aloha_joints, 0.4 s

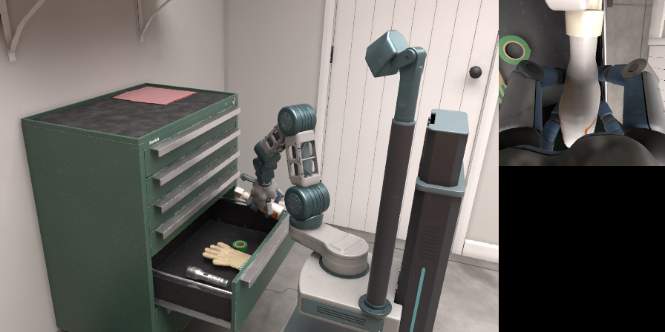R joints 23 8 8 139 17 12 101, 460 -327 171, 15 -42 -90, -77 -62 16, 61, tips 0 -33 155, 38 0 156, 0 47 156, -45 0 156. Torso joints 223. Camera -118 1215 1006, 36 -86 -37, -92 -40 2
[0.402, 0.144, 0.145, 2.420, 0.292, 0.204, 1.770, 0.38, 0.000, -0.033, 0.155, 0.038, 0.000, 0.156, 0.000, 0.047, 0.156, -0.045, 0.000, 0.156, 0.223]

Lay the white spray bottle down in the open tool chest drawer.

[0.362, 0.132, 0.478, 2.296, 0.376, 0.132, 1.810, 0.28, 0.001, -0.011, 0.146, -0.007, -0.001, 0.130, 0.012, 0.005, 0.136, -0.021, -0.001, 0.148, 0.224]
